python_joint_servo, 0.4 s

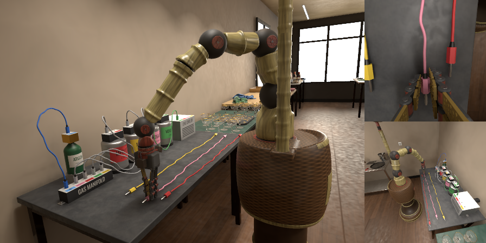R joints -45 14 64 62 0 39 -46, 440 415 786, 0 0 -100, -100 -3 0, 16. Torso joints 207. Base. Camera -141 1105 1265, 50 -84 -21, -87 -50 -6
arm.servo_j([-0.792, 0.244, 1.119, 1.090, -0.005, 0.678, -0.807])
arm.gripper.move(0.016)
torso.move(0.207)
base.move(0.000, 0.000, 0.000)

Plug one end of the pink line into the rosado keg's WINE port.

arm.servo_j([-0.883, 0.102, 1.055, 1.150, -0.228, 0.885, -0.667])
arm.gripper.move(0.000)
torso.move(0.205)
